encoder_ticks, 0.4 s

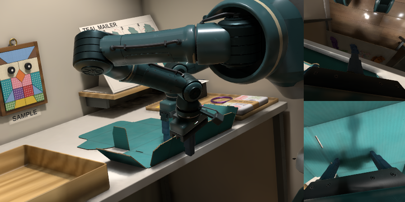R joints 74 21 -93 85 71 -78 68, 494 -61 796, 10 0 -99, 3 100 0, 92. L joints 94 35 -126 133 48 -56 112, 327 84 811, 26 -21 -94, 4 98 -21, 0. Torso joints 364. Base. Camera -504 1079 1273, 67 -70 -23, -74 -67 -12
2895,2285,984,3011,2854,1165,2823,92,3114,2444,619,3560,2589,1407,3320,0,364,0,0,2048

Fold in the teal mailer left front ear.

2881,2284,971,2998,2850,1190,2814,92,3118,2514,613,3481,2820,1521,3068,0,363,0,0,2048
